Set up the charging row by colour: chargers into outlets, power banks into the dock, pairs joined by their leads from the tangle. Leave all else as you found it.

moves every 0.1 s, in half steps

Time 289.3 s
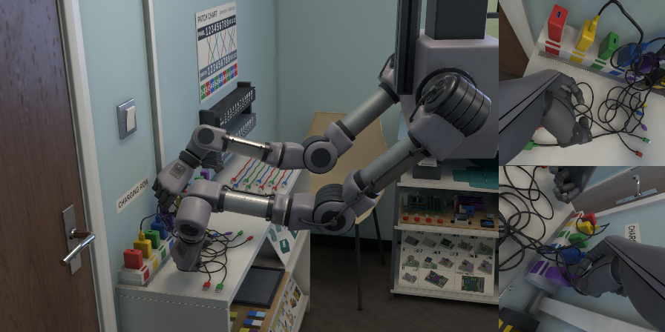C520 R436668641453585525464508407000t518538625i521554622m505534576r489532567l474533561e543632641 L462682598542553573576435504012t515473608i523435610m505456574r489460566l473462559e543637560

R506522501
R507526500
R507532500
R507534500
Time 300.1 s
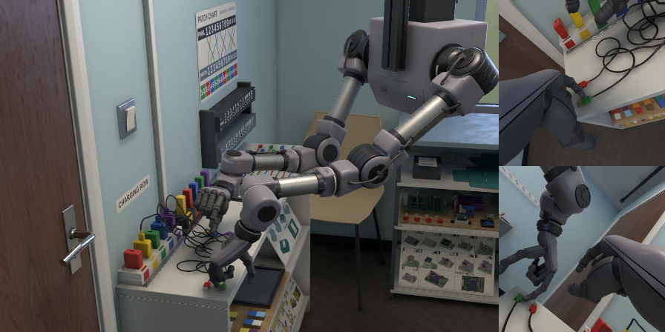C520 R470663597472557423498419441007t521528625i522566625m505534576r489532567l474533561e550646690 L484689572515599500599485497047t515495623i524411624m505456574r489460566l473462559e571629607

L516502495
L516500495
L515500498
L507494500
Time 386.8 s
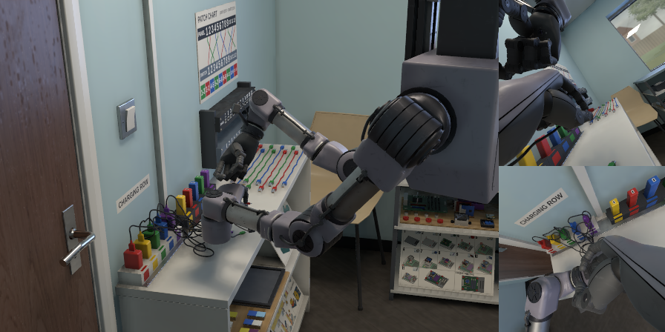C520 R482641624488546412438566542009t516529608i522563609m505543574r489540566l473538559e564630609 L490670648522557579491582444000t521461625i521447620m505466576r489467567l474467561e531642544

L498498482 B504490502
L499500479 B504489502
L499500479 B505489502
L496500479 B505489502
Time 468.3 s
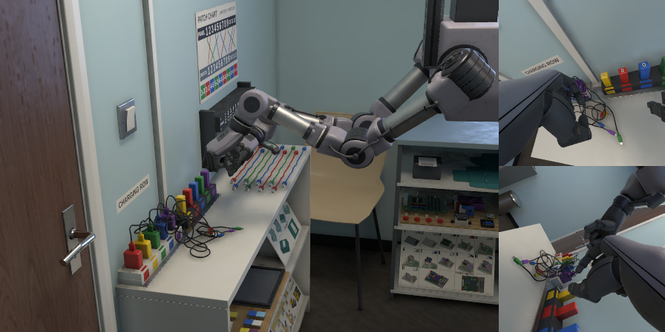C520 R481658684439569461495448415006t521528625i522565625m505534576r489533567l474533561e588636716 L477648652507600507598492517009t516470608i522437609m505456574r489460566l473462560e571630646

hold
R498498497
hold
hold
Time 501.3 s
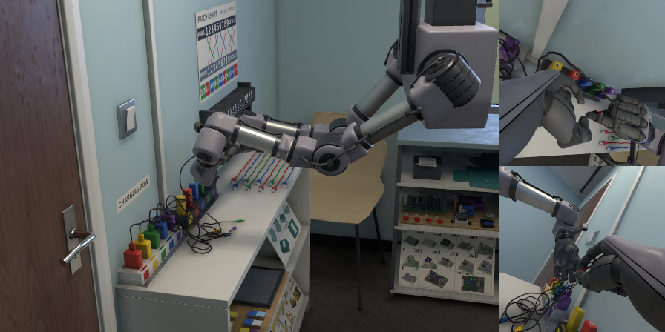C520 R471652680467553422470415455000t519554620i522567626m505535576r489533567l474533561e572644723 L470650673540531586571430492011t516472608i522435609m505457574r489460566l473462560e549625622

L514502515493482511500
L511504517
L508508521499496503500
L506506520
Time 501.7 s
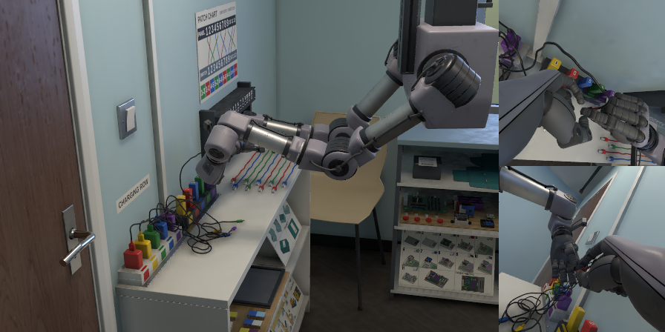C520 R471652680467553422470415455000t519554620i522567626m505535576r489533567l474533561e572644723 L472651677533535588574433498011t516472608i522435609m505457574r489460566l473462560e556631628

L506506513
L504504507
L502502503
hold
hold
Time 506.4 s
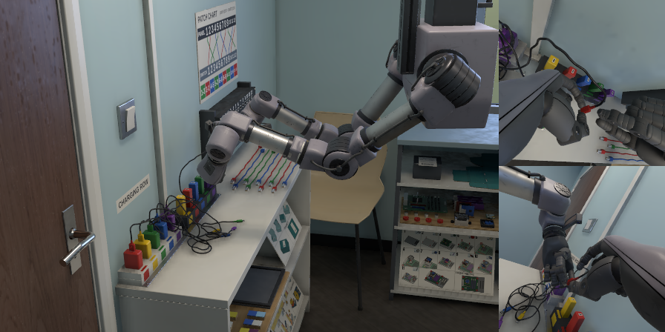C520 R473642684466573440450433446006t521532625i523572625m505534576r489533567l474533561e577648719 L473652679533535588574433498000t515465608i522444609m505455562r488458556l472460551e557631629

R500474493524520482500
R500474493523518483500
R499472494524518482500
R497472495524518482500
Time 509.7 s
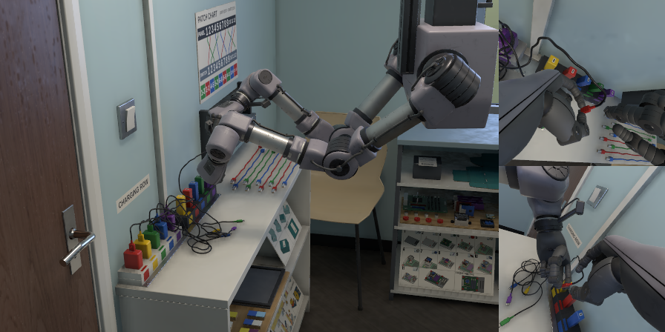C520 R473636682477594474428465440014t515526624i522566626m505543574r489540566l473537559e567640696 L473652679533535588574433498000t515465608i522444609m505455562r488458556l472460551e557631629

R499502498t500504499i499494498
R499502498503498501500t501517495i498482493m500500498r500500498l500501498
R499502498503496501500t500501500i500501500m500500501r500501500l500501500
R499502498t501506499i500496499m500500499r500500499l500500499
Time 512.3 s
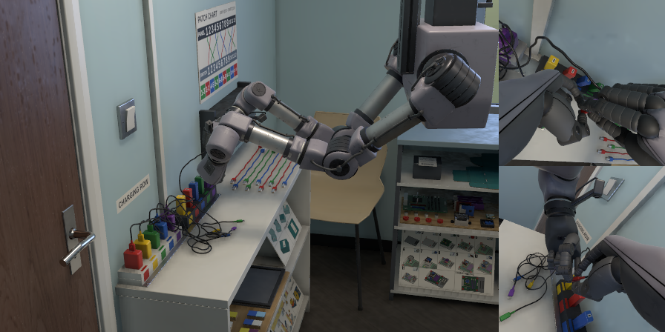C520 R471646679478594475432467434002t515534625i521558626m505543574r489540566l473538559e568641695 L473652679533535588574433498001t515466609i522445608m505455562r488458556l472460551e557631629

Rt499505500i499494500
Rt500506500i500494500
Rt501502499i500497499
Rt502517493i498481491m500500498r500500499l500500499
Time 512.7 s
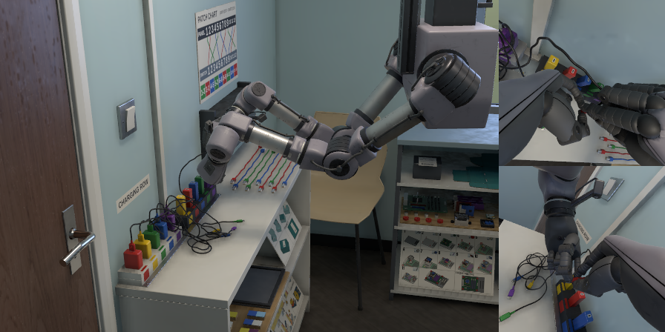C520 R471646679478594475432467434000t515537625i521554627m505543574r489540566l473538559e568641695 L473652679533535588574433498000t515466609i522445609m505455562r488458556l472460551e557631629

Rt505532484i498469481m500500497r500500497l500500497
Rt507541476i497462472m500500497
Rt508538478m500500497r500500497l500500498
Rt509537479m500500497r500500497l500500498 Lt500494497
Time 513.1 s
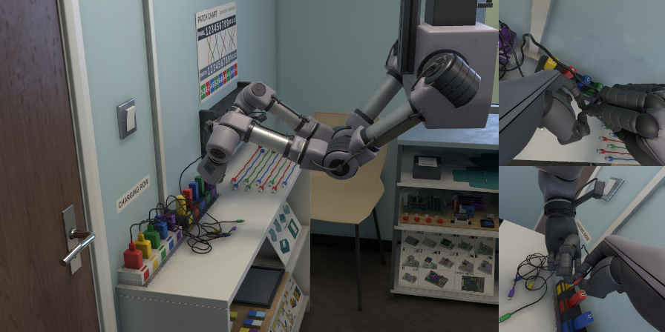C520 R471646679478594475432467434000t508543622i521549624m505544571r489540563l473538557e568641695 L473652679533535588574433498000t516465609i522445609m505455562r488458556l472460551e557631629

Rt513524486i498478483m500500497l500500498 Lt501495498i500503499r500499500
Rt509514492i500495497m500500497r500500497l500500498 Lt500497499
Rt509516491i500494496m500500497l500501498 Lt500501502i500498503m500501512r500503510l501503508
Rt509516490i499490492m500500497r500501497l500501498 Lt500498501i500502502
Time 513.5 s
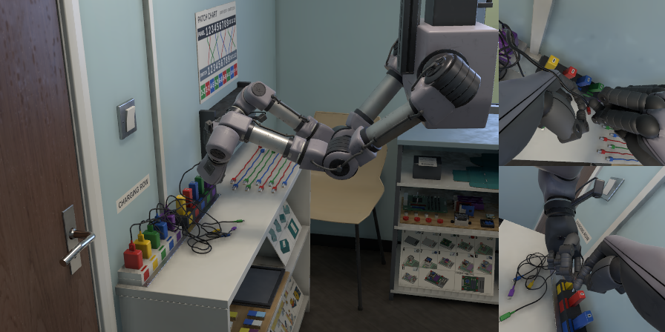C520 R471646679478594475432467434000t511560614i519530614m505547569r489540559l473538554e568641695 L473652678533535588574433498000t516460608i521448608m505456565r488458558l472461553e557631629

Rt507513493i499488490m500500497l500501498 Lt500496501
Rt504472511i502520511m500496506r500499508l500499506 Lt500498499i500501499m500500502
Rt503475511i501517510m500496506 Lt500497498i500502498m500500498r500499498l500499499
Li500503498m500500497r500500497l500500498
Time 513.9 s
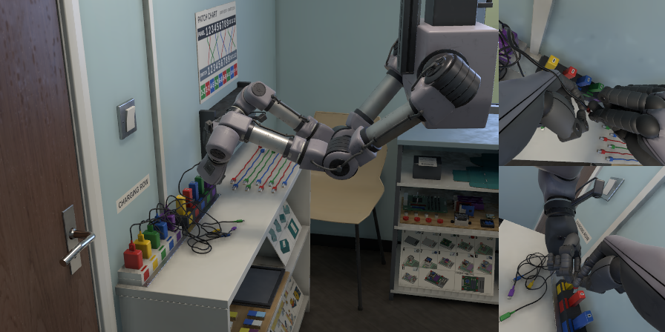C520 R471646679478594475432467434000t511551619i520536619m505544573r489539564l473538558e568641695 L473652678533535588574433498000t515459608i521448609m505457573r489460565l473462559e557631629

Li500503499m500500497r500500497l500500497
Rt504487505 Lt501497499m500500497r500500497l500500498
R500502500t504488504i501513506 Lm500500497r500499498l500499498
Rt504491504
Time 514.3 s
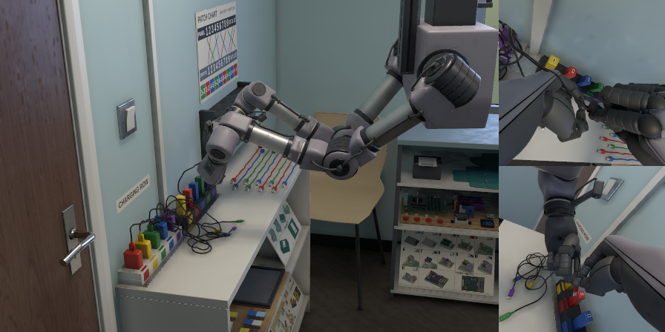C520 R471646679478594475432467434000t510549620i520537619m505543574r489540566l473538559e568641695 L473652678533535588574433498000t515459608i521449609m505456569r489460561l473462556e557631629

Rt504493504i501513506
hold
Rt505494503i501510505
Rt506508496i499495497m500500498r500501498l500500499
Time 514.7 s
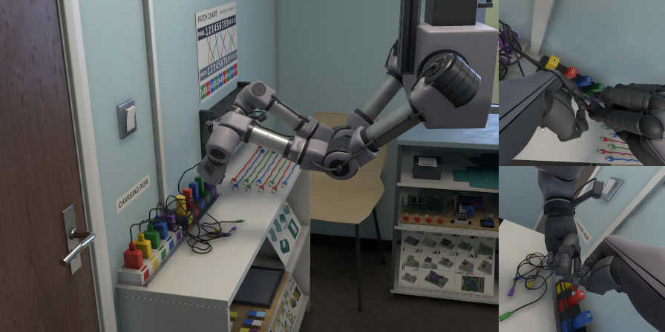C520 R471646679478594476432467434000t510550621i520538620m505543574r489540566l473538559e568641695 L473652678533535588574433498000t515459608i521449609m505456568r489459561l473462555e557631629

R499502498t508522488i498481487m500500497r500500497l500500497 Lr500500499
Rt506507498i500497499m500500497r500500497
Rt510527483i499478482m500500497r500500497l500500498 Lt500498499
Rt507509498i500495497m500500497r500500497l500500498
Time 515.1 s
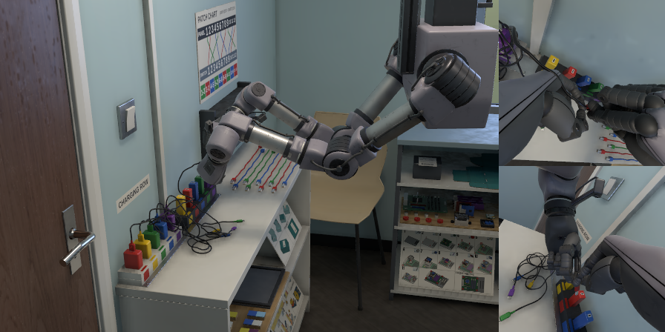C520 R471646679478594475432467434000t510553619i519536620m505544572r489540563l473538556e568641695 L473652679533535588574433498000t515459608i521449609m505456568r489459560l473462555e557631629

Rt506502500i500501500m500500497l500501498 Li500502499
Rt510524486i499479483m500500497r500501498
Rt510529482i498474479m500500497r500501497l500501498
Rt510527483i498476481m500500497l500501498
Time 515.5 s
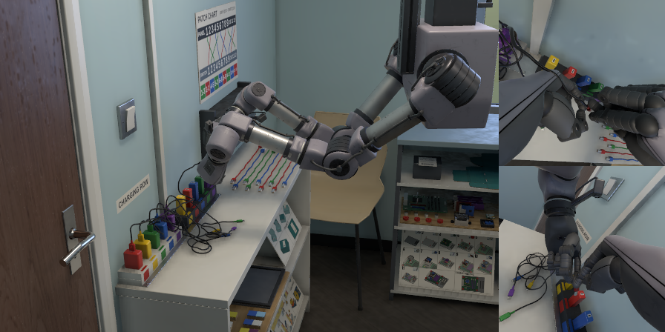C520 R470646679478594475432467434000t509555618i519532617m505546569r488541560l473539554e568641695 L473652679533535588574433498000t515459608i521449609m505456568r489459560l473462555e557631629

Rt510524485i499480483m500500497r500501497l500501498
Rm500500497l500501498
Rr500501498
Rt510521487i499483485r500501499 Lt501499499
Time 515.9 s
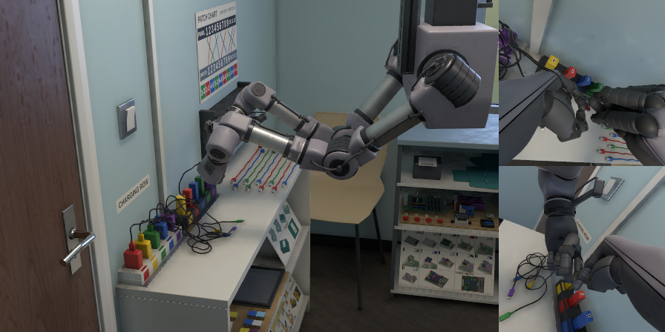C520 R470646679478594475432467434000t510559616i519530615m505548568r488542557l472540551e568641695 L473652679533535588574433498000t515459608i521449609m505456568r489459560l473462555e557631629

Rt509520488m500499498r500501499
Rt509519489
Ri499484486m500499498
Rm500499498 Lt500498499
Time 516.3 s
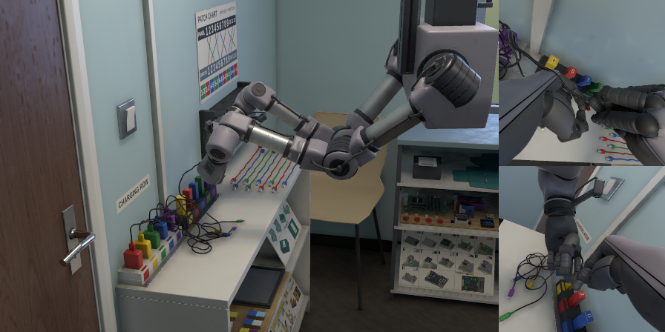C520 R470646679478594475432467434000t510560616i519529615m505549568r488543556l472540551e568641695 L473652679533535588574433498000t515459608i521449609m505456568r489459560l473462555e557631629

hold
hold
hold
hold
hold
hold
hold
hold
hold
hold
hold
hold
Rm500499498
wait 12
Lt501497499
hold
hold
hold
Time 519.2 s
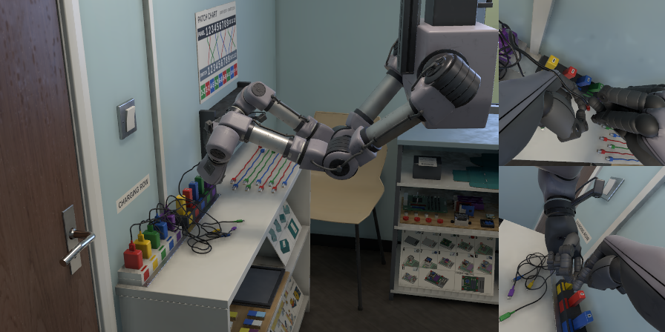C520 R470646679478594475432467434000t510560616i519529615m505549568r488543556l472540551e568641695 L473652679533535588574433498000t515459608i521449609m505456568r489459560l473462555e557631629

Lt501498499
Rt511525481i499478478
R501496502t512530475i498474471
R501494502
Rt512526479i499479477m500498500
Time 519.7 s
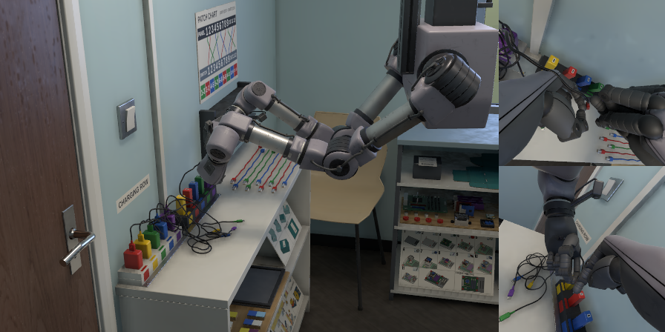C520 R471646679478594475432467434000t510565612i519523610m505551568r488543556l472540551e568641695 L473652679533535588574433498000t515459608i521449609m505456568r489459560l473462555e557631629

Rt511524481i499481479
Ri499481479 Lt500498499
R500500500i499482480m500498500
R500498500t509518486i499486486m500499499r500501498l500501498
R501494502t507513491i499492493m500500498
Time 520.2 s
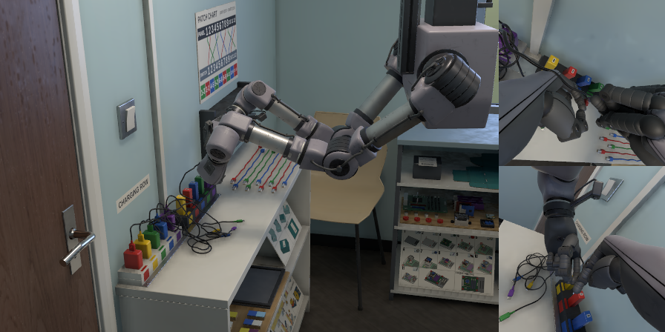C520 R471646679478594475432467434000t510565612i519523610m505552568r488543555l472540551e568640695 L473652679533535588574433498000t515459608i521449609m505456568r489459560l473462555e557631629

R502488503t506507495i500498499m500501498r500501498l500501498
R503484505t504501499i500503503r500501498l500501498 Lt501499499i500501499
R510478515t503494503i500508506m500501498r500501498
R519470530t502488506i501514508l500501499
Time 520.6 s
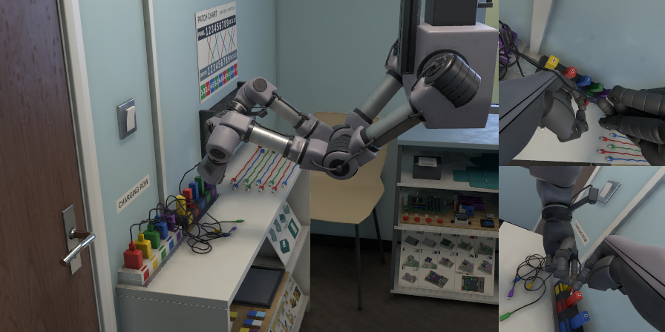C520 R471643680478594475432467434000t510563613i519529615m505553567r488544553l472542548e567640696 L473652679533535588574433498000t515459608i521449609m505456568r489459560l473462555e557631629

R526466541t502481507i502519509m500499498
R525466543t501483506m500497500r500500502l500499503
R517474532i501515507m500495501r500499504l501498504
R507486515i501510504m500495502r500498505l501497505 Lt500498499
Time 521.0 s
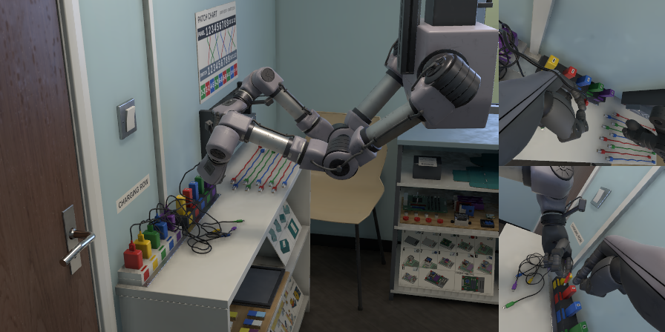C520 R476635689477594476432467434000t509548619i520542622m505549567r488543555l472541550e568641703 L473652679533535588574433498000t515459608i521449609m505456568r489459560l473462555e557631629

Rm500496501r500498505
Rt501480503i501511504m500496506r500498510l501498508 Li500502499
R500502500t501484502
Rt498492501
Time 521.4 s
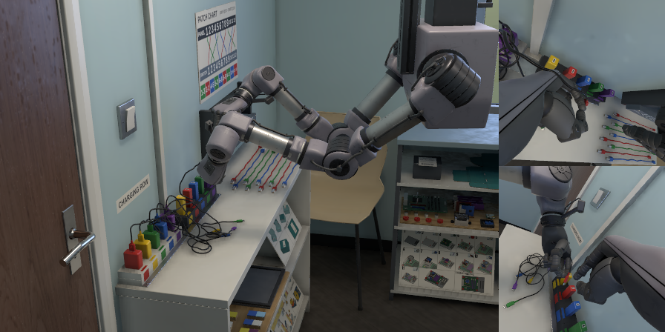C520 R476635689478594475432467434000t510537621i521551626m505544571r489540563l473538557e567641704 L473652678533535588574433498000t515459608i521449609m505456568r489459560l473462555e557631629

Rt501499501i500505501
Rt502491504i502518503
Rt503472504i503532502
Rt503463501i504542499
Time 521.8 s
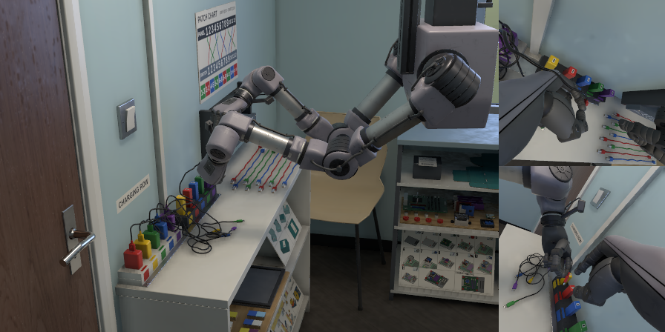C520 R477635689478594475432467434019t511522625i522568629m505543574r489540566l473538560e567641704 L473652679533535588574433498000t515459608i521449609m505456568r489459560l473462555e557631629

Rt502465497i503537495
Rt502479497
hold
hold
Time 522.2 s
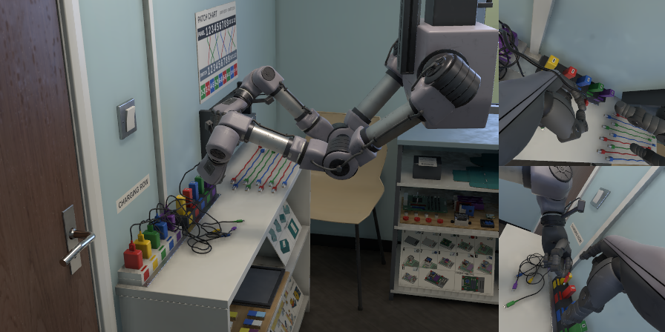C520 R477635689478594475432467434068t514489623i525600626m505543574r489540566l473538560e567641704 L473652679533535588574433498000t515459608i521449609m505456568r489459560l473462555e557631629

Lt501498499
Rt501500500
R498502501497504495500t501510502i500499500
R492504503492512484500t501513502i500495500
R489506505488516477500t500514500i499493499
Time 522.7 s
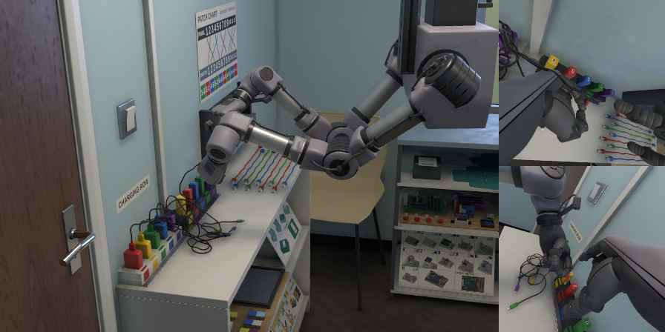C520 R476636689483595473426470439056t515498624i525595627m505543574r489540566l473538560e567641704 L473652679533535588574433498000t515459608i521449609m505456568r489459560l473462555e557631629

R486508504487518475500t500512495i499495499
R486508504487518475500t500511489
R486508504487518475500t501510486i500496496
R486508504487518475500t500510489i499493492
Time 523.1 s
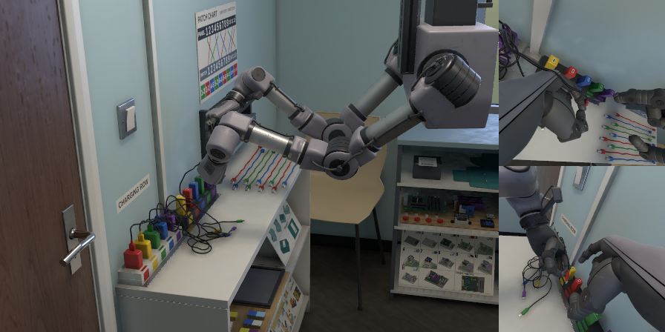C520 R473638690497594465415479452037t516513612i524588624m505543574r489540566l473538560e563638706 L473652678533535588574433498000t515459608i521449609m505456568r489459560l473462555e557631629

R488510503487518475500t500510494i499491488
R489510505487520475500t500510498i500491487
R487510506487520475500i499491492
R487510506487518475500t500504500i499490496
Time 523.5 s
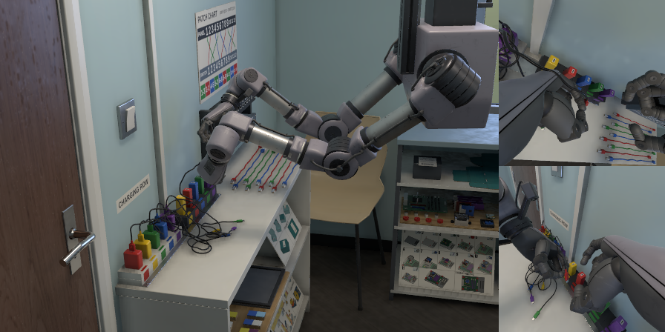C520 R471640691509589455406492466020t516524608i523575610m505543574r489540566l473538560e561635708 L473652679533535588574433498000t515459608i521449609m505456568r489459560l473462555e557631629

R488510503487518475500i499490499
R488508503486518474500i500495500
R489510505488518474500i500495500
R487510506488518474500i500496500
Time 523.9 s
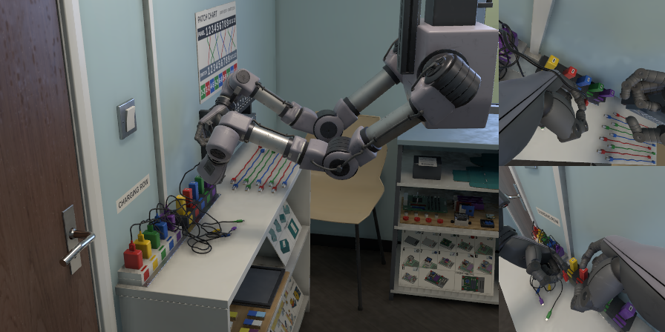C520 R469641691519582445403508479015t516525608i523567610m505543574r489540566l473538560e558632710 L473652679533535588574433498000t515459608i521449609m505456568r489459560l473462555e557631629

R489510505487518475500t500501500
R489510505487518475500t500503500
R489510505487518475500t500502499i500497499
R489510505487518475500t501511496i499488495m500500498r500500498l500500498
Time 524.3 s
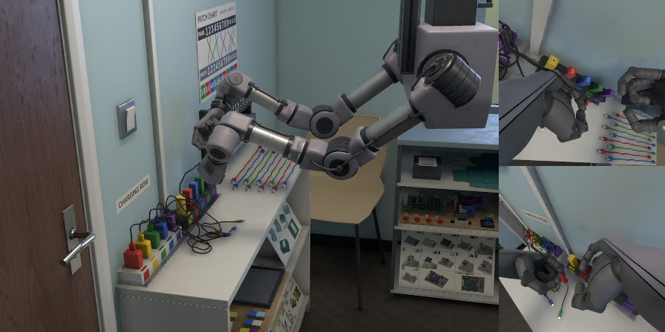C520 R467643691525571435404525490010t516528608i522563609m505543574r489540566l473538560e555629712 L473652679533535588574433498000t515459608i521449609m505456568r489459560l473462555e557631629

R489510505487520475500t500501500i500500501m500500501r500499500l500499500
R489512505487520475500i500504501m500500501r500499500l500500501
R490512504487518475500r500500501l500500501
R494512499490514480500
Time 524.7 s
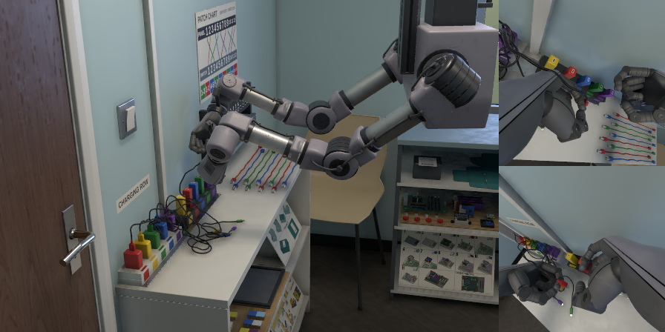C520 R465645692528560425409542500010t516529608i522564609m505543574r489540566l473537560e553626714 L473652679533535588574433498000t515459608i521449609m505456568r489459560l473462555e557631629

R499512491
R505514482
R507514481
R507514481
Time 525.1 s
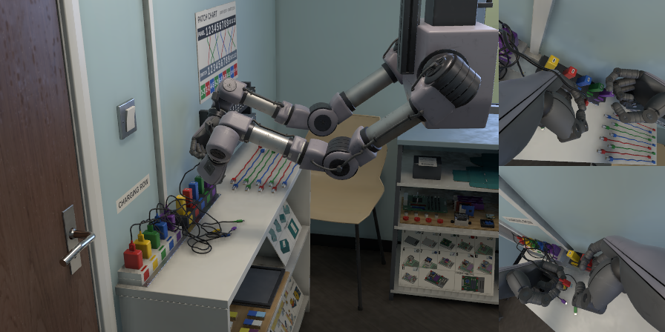C520 R466648689528558424410544501010t516529608i522564609m505543574r489540566l473538560e553627712 L473652678533535588574433498000t515459608i521449609m505456568r489459560l473462555e557631629

R505512482
R507512484
R506510487
R502506492
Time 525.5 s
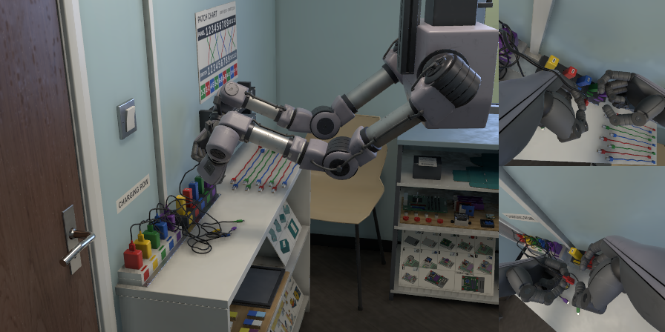C520 R467650685528558424410544501010t516529608i522564609m505543574r489540566l473538560e555629710 L473652678533535588574433498000t515459608i521449609m505456568r489459560l473462555e557631629

hold
R500500500
hold
hold
R507510489501514497500
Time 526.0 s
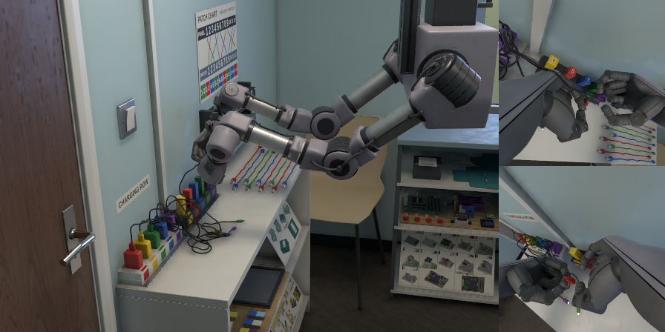C520 R467650685528558424410544501010t516529608i522564609m505543574r489540566l473538560e555629710 L473652679533535588574433498000t515459608i521449609m505456568r489459560l473462555e557631629

R512518478501526497500
R515522474501520497500
R508516479
R500510486500502500500
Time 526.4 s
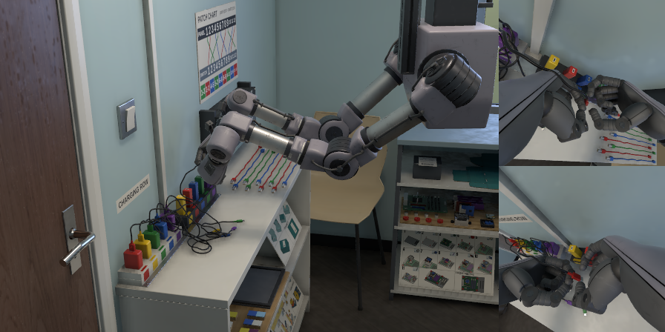C520 R469654681519558421412545512010t516529608i522564609m505543574r489540566l473538560e560635704 L473652678533535588574433498000t515459608i521449609m505456568r489459560l473462555e557631629

R500506493
R504504495
hold
hold
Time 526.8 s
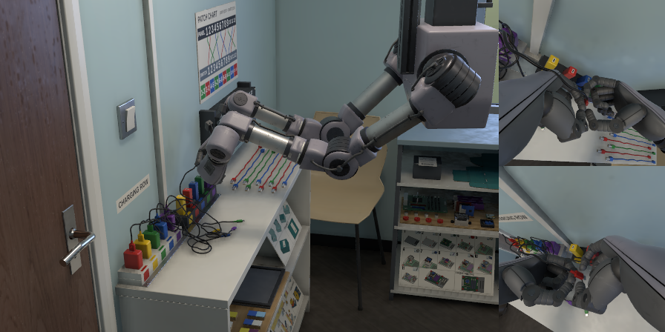C520 R469655679518558421412545513010t516529608i522564609m505543574r489540566l473538560e561636703 L473652678533535588574433498000t515459608i521449609m505456568r489459560l473462555e557631629

hold
Rt500502500
Rt500505500i500497500
Rt500506500i500496500
Rt500504500i500496500
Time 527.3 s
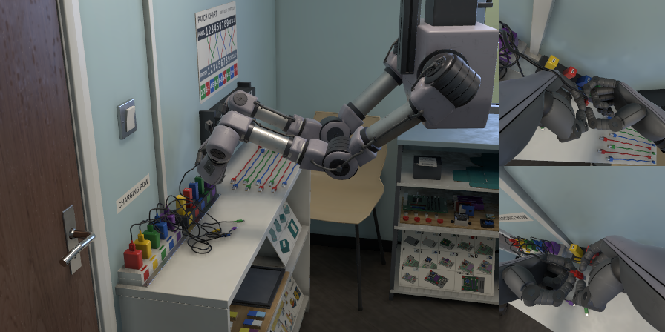C520 R469655679519558421412545513005t516533608i522562609m505543574r489540566l473538560e561636703 L473652679533535588574433498000t515459608i521449609m505456568r489459560l473462555e557631629

Ri500496500
Rt500501500i500496500
Rt500502500i500496500
Rt500498500i500500501
